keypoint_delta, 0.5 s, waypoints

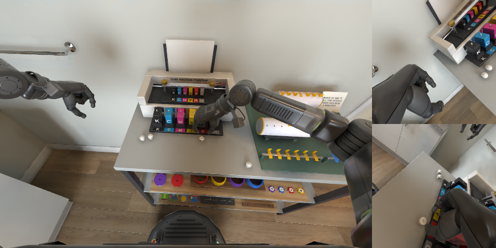R 70 493 356, 1 100 0, -100 1 9, 17, tips 15 24 124, 15 69 125, 7 44 74, -10 40 65, -21 39 59. L -341 373 362, 1 100 0, -27 1 -96, 21, tips 15 -22 124, 15 -72 126, 7 -44 74, -10 -40 66, -21 -39 59. Base. Head 0 50. Camera 565, 0 78 62, 100 0 0

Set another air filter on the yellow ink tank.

R501552502502501499493500499t500500500i500500500m500500499r500500500l500500500 L500500500501501504499501496t500500500i500500500m500500500r500500500l500500500 B500500500
